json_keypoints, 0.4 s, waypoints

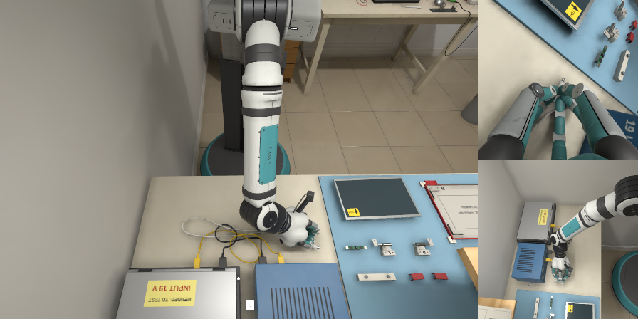R 626 292 818, -16 62 -77, 98 1 -20, 7, tips 0 -11 146, 10 -3 146, 7 9 146, -4 11 146, -11 -6 146. Base. Camera 878 130 1525, -55 -11 -82, -20 98 0
{"arm": {"points": [645.3, 217.1, 910.0, 613.1, 291.8, 820.7, 639.5, 291.9, 815.4], "thumb": [0.0, -10.7, 146.1], "index": [10.0, -3.1, 145.7], "middle": [7.4, 8.9, 145.8], "ring": [-4.4, 11.2, 145.9], "little": [-10.7, -6.0, 146.1]}, "base": [0.0, 0.0, 0.000]}

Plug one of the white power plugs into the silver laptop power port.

{"arm": {"points": [645.8, 218.3, 914.6, 616.9, 293.0, 824.7, 636.4, 293.1, 820.7], "thumb": [0.0, -7.1, 143.1], "index": [4.0, -1.0, 142.2], "middle": [3.2, 3.6, 142.0], "ring": [-2.2, 3.3, 142.1], "little": [-4.3, -0.8, 142.4]}}
